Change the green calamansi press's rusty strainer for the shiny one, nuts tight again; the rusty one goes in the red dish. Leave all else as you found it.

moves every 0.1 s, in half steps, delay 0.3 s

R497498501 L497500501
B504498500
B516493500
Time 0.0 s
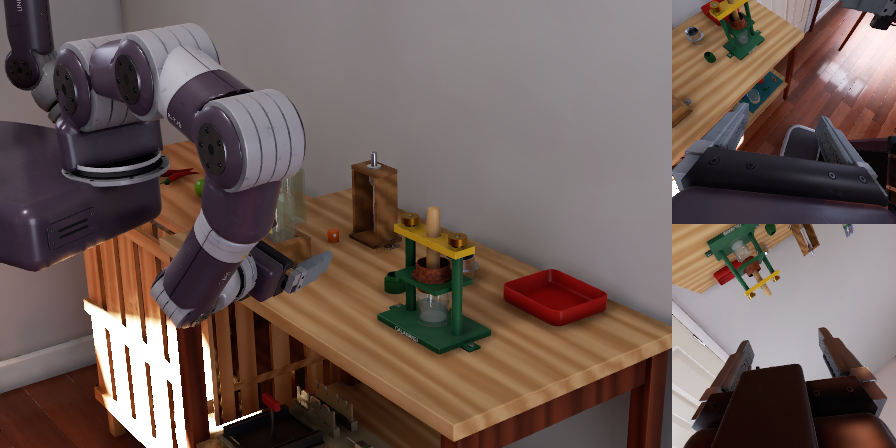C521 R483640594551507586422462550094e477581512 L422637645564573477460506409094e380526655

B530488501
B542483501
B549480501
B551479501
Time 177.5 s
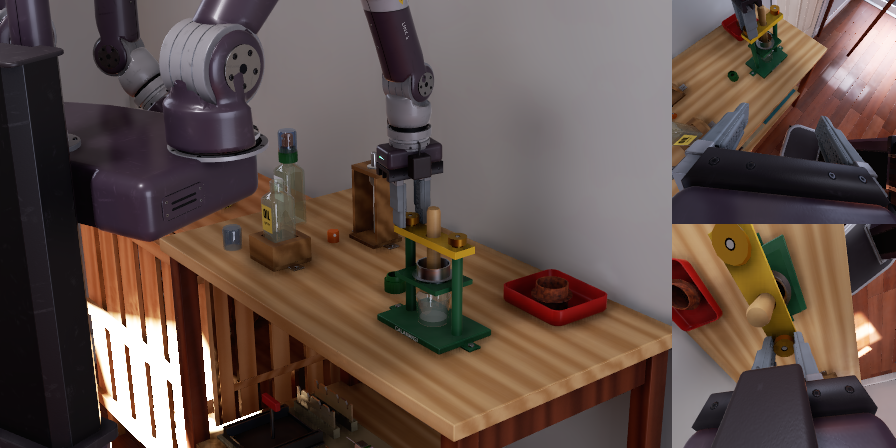C521 R526666667500600500404500471029e502547642 L451637665564574477460506408094e409526674

R498498499502564501500
hold
R498498499500504500500
hold
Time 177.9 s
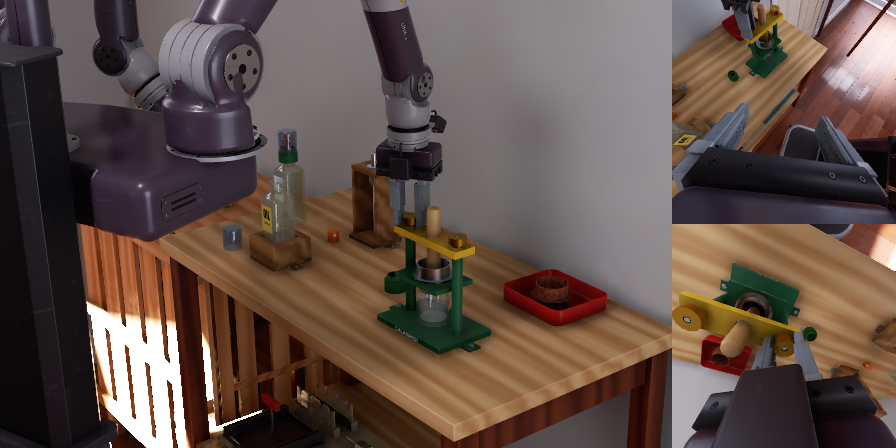C521 R526666667500600500411500546029e502547642 L450637665564574477460506408094e409526674

hold
R498498499500500500510
R498498499500500500509
hold
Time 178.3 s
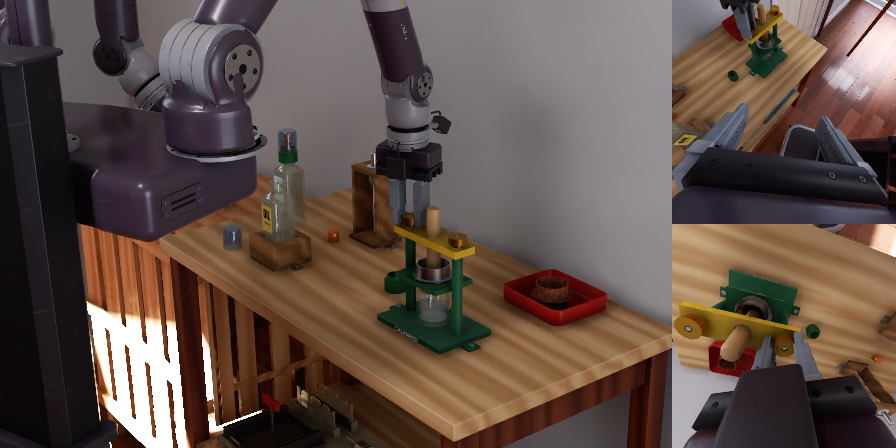C521 R526666667500600500413500549029e502547642 L451637665564574477460506408094e409526674

hold
R498498499500492500500
R498498499500454500500
R498498499499412497500
R499498497499392497500
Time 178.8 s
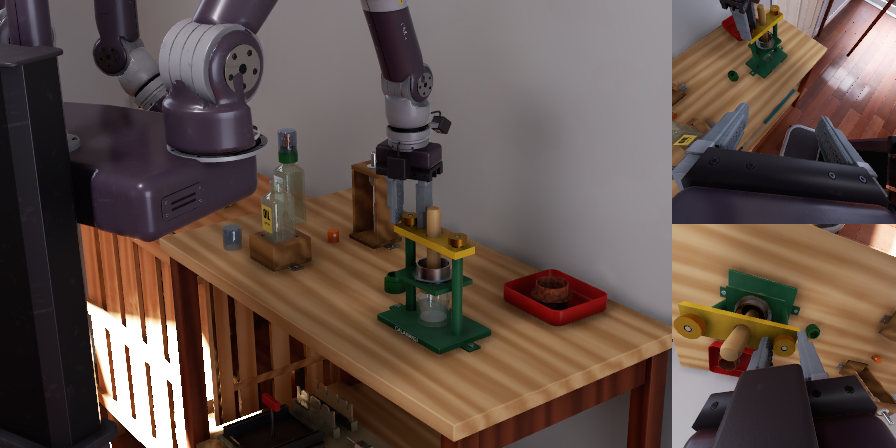C521 R526666667500600500413500549038e502547642 L451637665564574477460506408094e409526674

R497498497499390497500
R498498499499390497500
R498498499499390497500
R498498499498388499500
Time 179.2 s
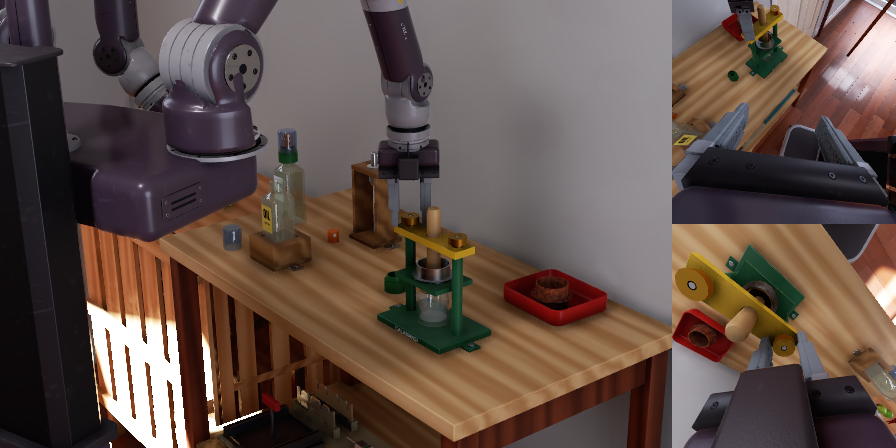C521 R526666667500600500400500497038e502547642 L451637665564574477460506408094e409526674

R498498499496388498500
R498498499499390497500
R498498499499392497500
R499498497499390497500
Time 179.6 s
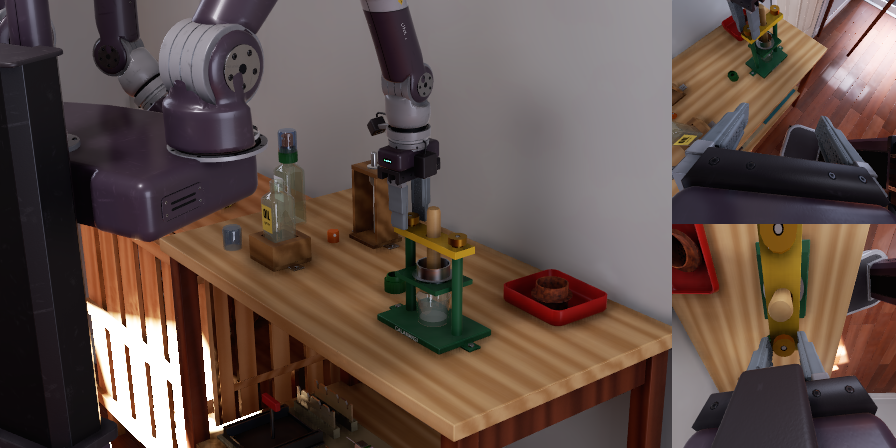C521 R526666667500600500428500431038e502547642 L451637665564574477460506408094e409526674

R499498497499388497500
R498498499499390497500
R496498498499390497500
R496498498497390497500
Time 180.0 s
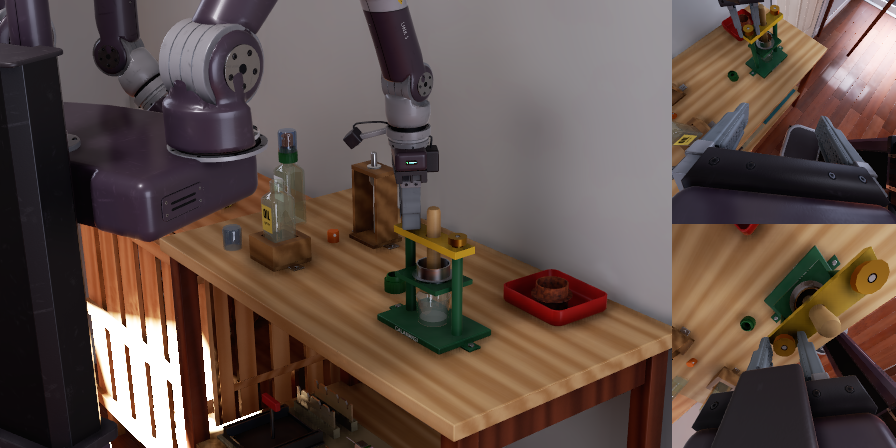C521 R526666667500600500513500401038e502547642 L451637665564574477460506408094e409526674

R499498497497398497500
R498498499498434499500
R498498499500478500500
hold
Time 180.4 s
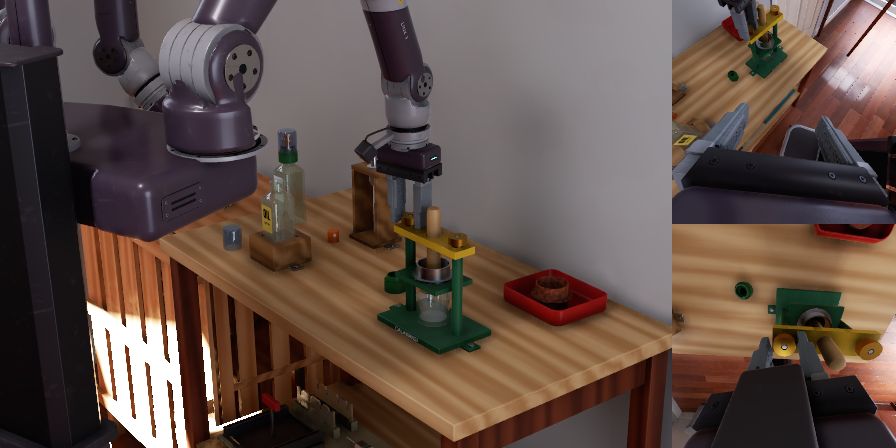C521 R526665667500600500582500443038e502547642 L451637665564574477460506408094e409526674

hold
R499498497500500500462
hold
hold
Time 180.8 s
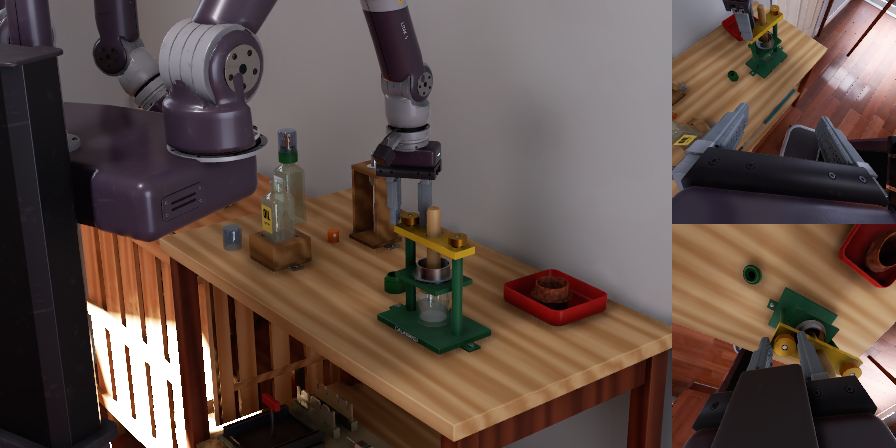C521 R526665667500600500595500469038e502547642 L451637665564574477460506408094e409526674

hold
R498500499500508500500
R498500499502548501500
R498500499502588501500
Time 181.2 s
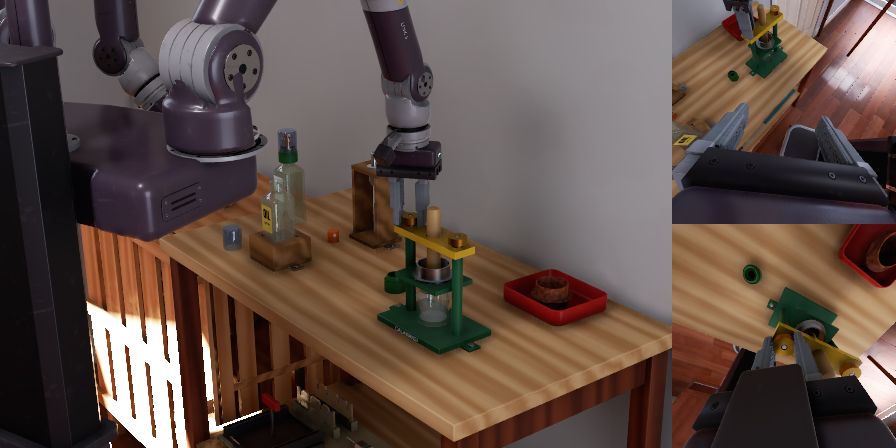C521 R526665667500600500595500469029e502547642 L451637665564574477460506408094e409526674

R498500499501608503500
R498500499503610503500
R498500499503610503500
R498498499503612503500
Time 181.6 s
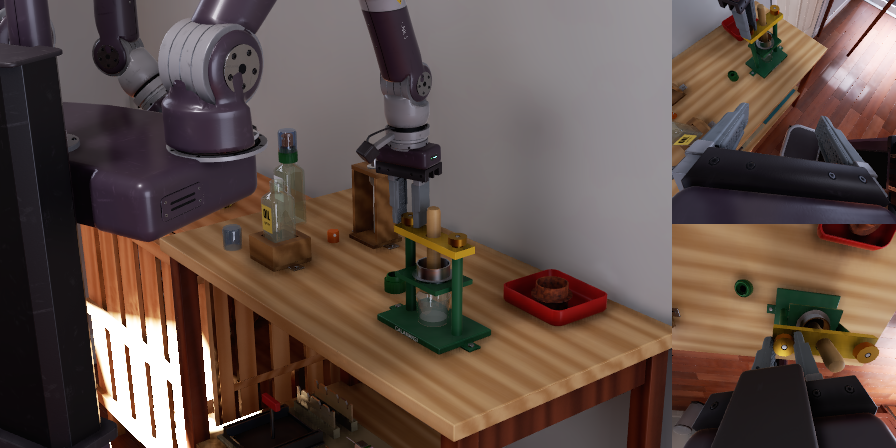C521 R526665667501600499573499431029e502547642 L450637665564573477460506408094e409526674

R498498499504612502500
R499498497504612502500
R499498497505612503500
R499498497504612502500
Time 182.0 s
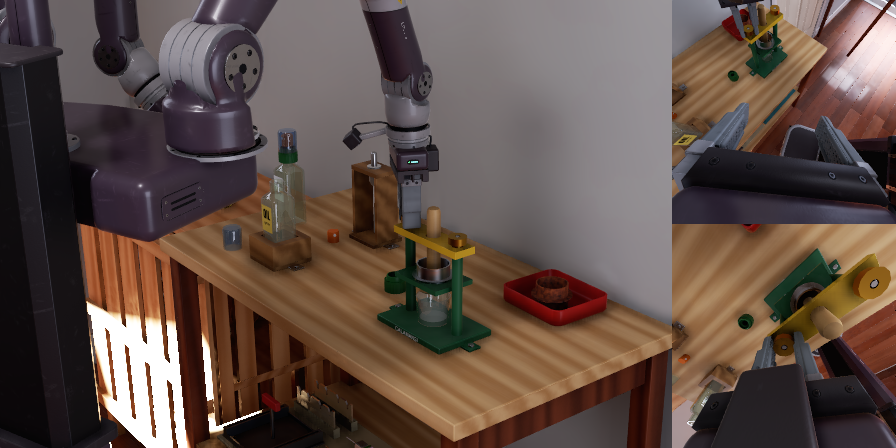C521 R526666667500600498498498400029e502547643 L451637665564574477460506408094e409526674

R499498497502610501500
R499498497502610501500
R499498497504610502500
R497498497504612502500
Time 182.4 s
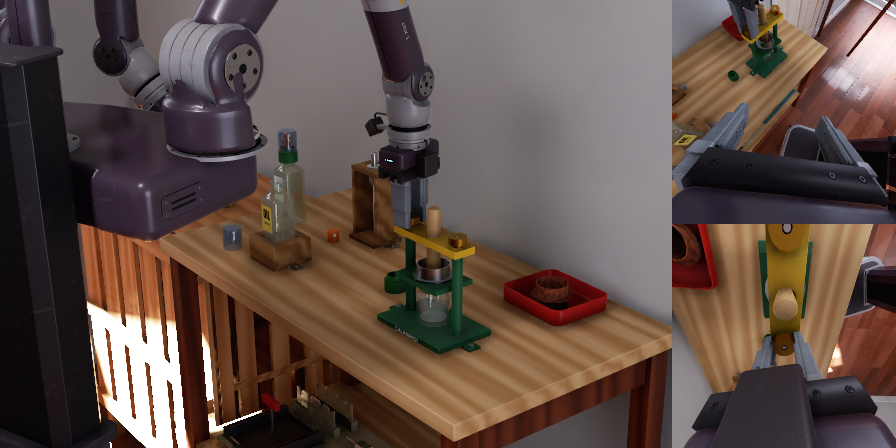C521 R526666667499600499424499435029e502547642 L451637665564573477460506408094e409526674

R497498497502612501500
R497498497501606503500
R498498499500566500500
R498498499500522500500
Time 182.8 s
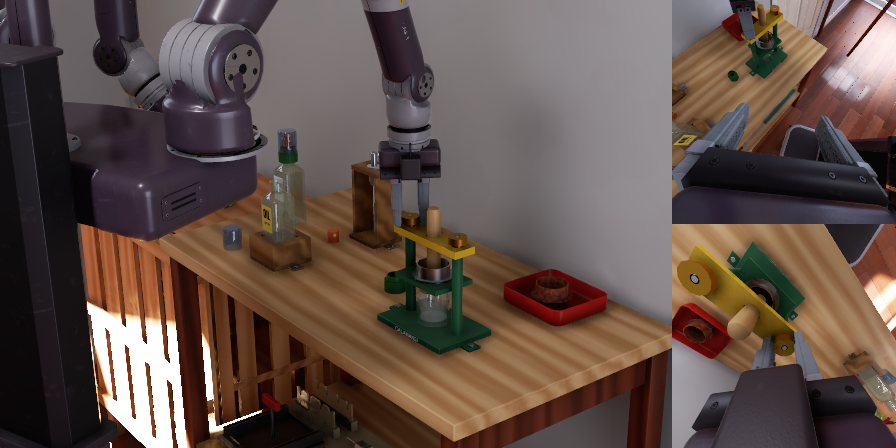C521 R526666667500600500400500501030e502547642 L451637665564574477460506408094e409526674

hold
hold
R498498499500502500515
hold
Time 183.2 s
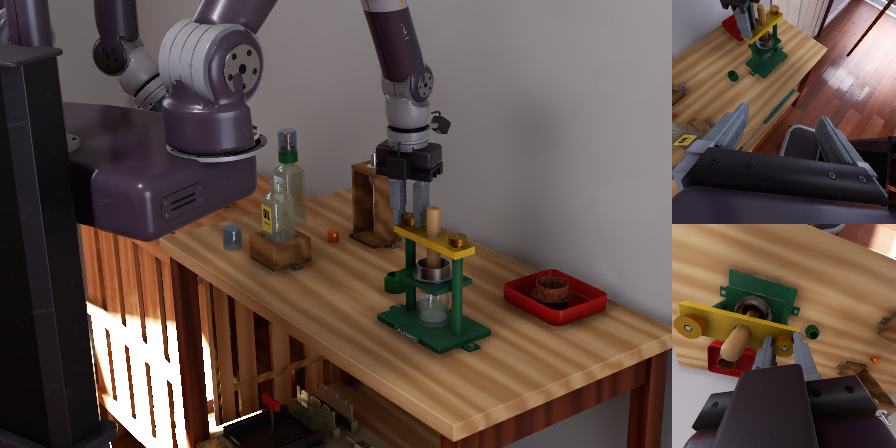C521 R526666667500600500412500548027e502547642 L451637665564574477460506408094e409526674

hold
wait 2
R498490499
R498478499501498498500
R498458499503486497500
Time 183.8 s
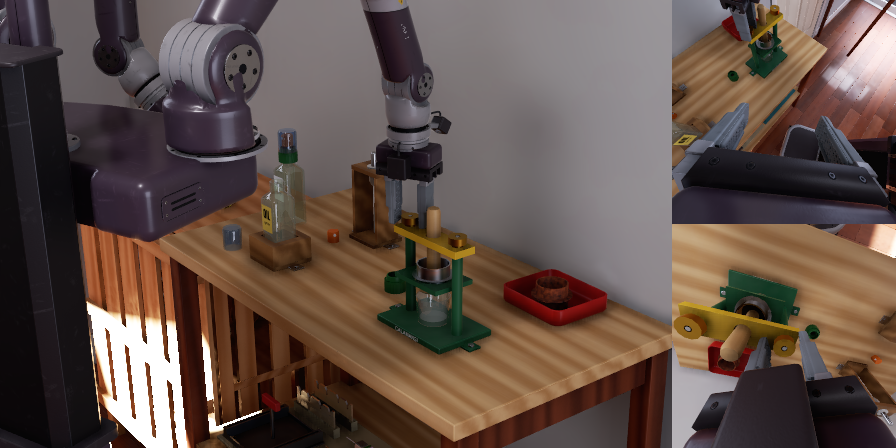C521 R526666667500600500413500549042e502547642 L451637665564574477460506408094e409526674

R497440497505468494500
R486432483507446490500
R471436467508428484500
R456454451507424481500
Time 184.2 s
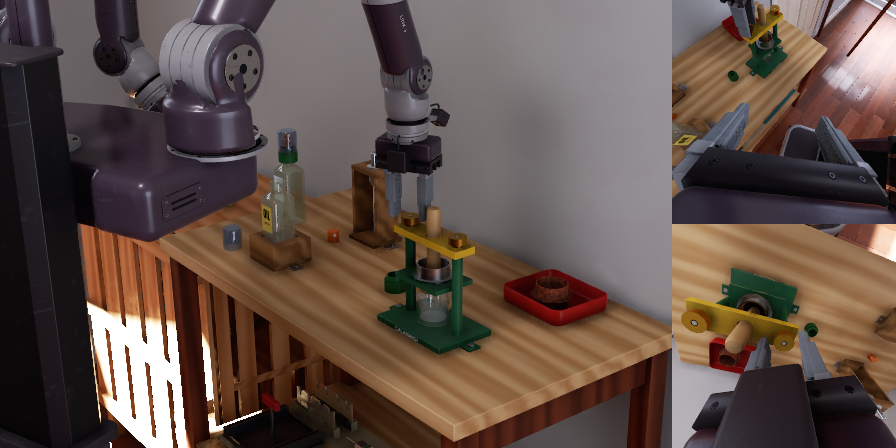C521 R526661667501600501411500545042e501543641 L451637665564574477460506408094e409526674

R448470441505428480540
R445478437502434481540
R450482442501438483540
R461488456500454487500
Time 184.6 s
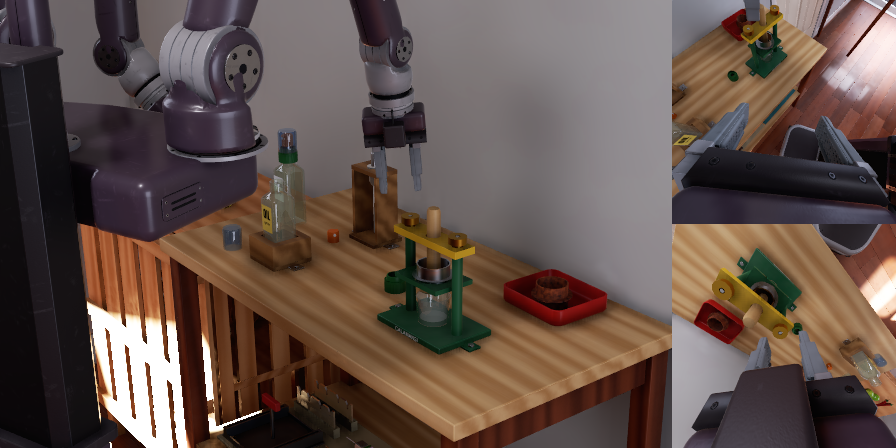C521 R520648661509599510400509499042e493529632 L451637665564573477460506408094e409526674

R475492473500472491500
R486496487500486496500
R494500495
Re482510481
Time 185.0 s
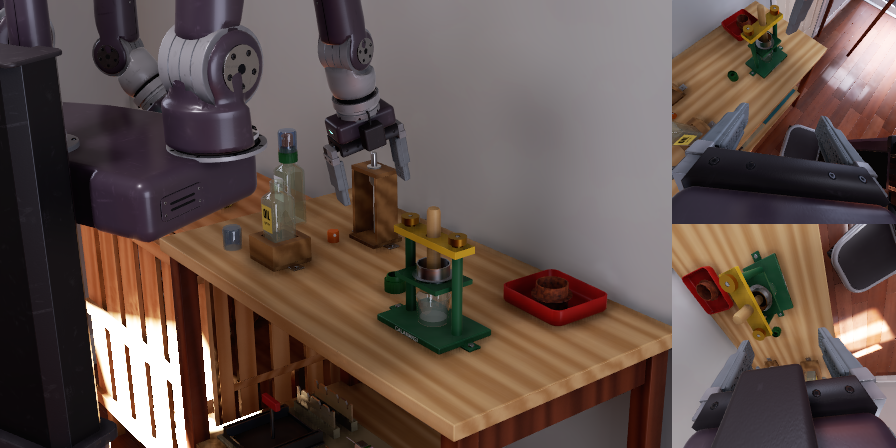C521 R510644649515597517412521457093e486522623 L450637665564573477460506408094e409526674

Re482510481
R498498499e483508484
Re488506488
Re493504492
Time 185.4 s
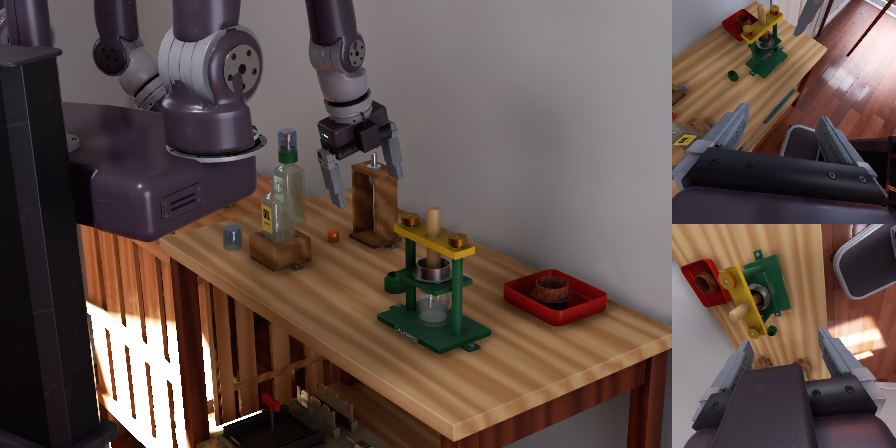C521 R509644648516597518416523451093e484522621 L451637665564574477460506408094e409526674

hold
hold
hold
hold
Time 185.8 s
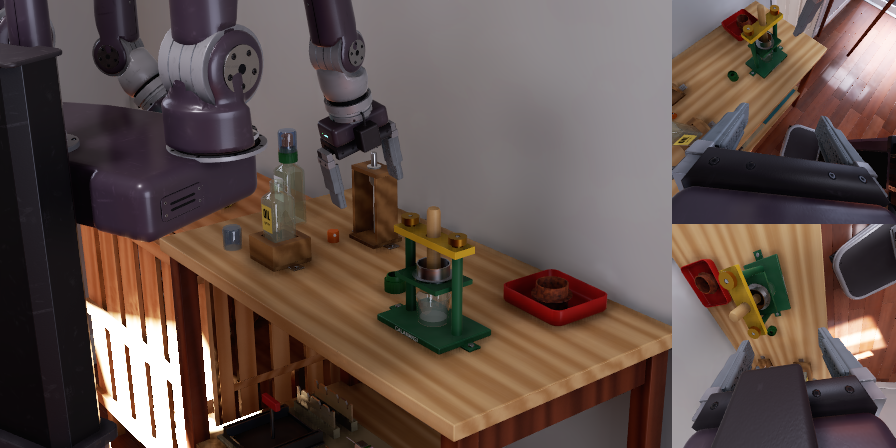C521 R508644648516597518416523451093e483523620 L450637665564574477460506408094e409526674

hold
hold
hold
hold
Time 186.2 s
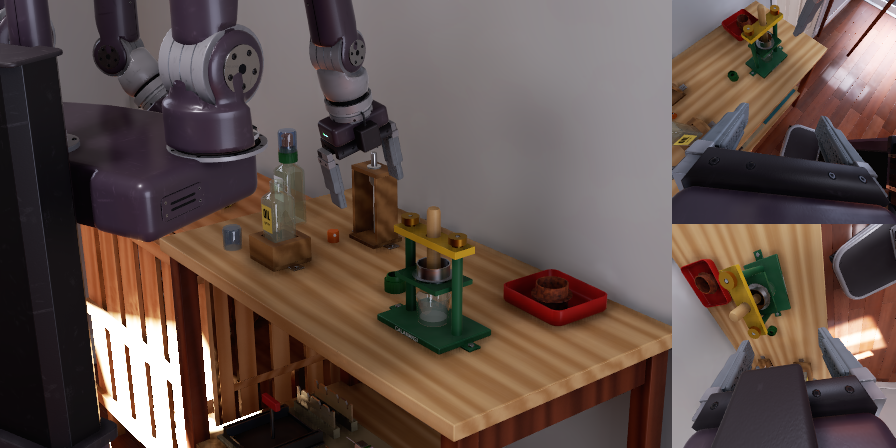C521 R509644648516597518416523451093e483523620 L451637665564574477460506408094e409526674

hold
hold
hold
hold
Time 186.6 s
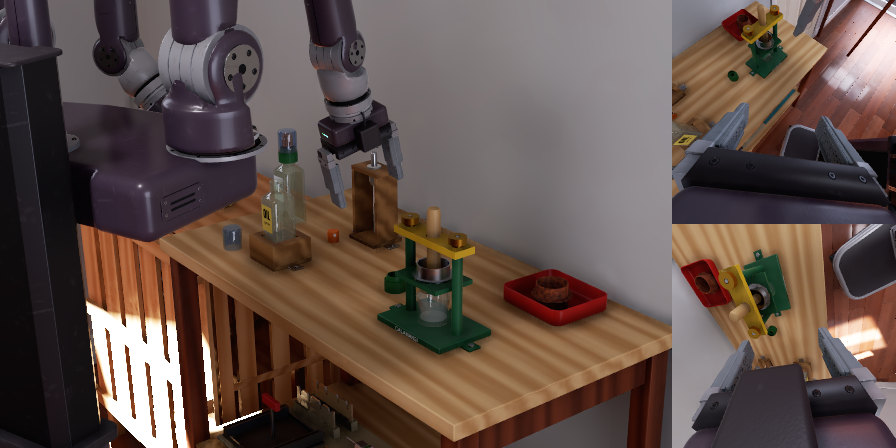C521 R509644648516597518416523451093e483523620 L451637665564574477460506408094e409526674

done
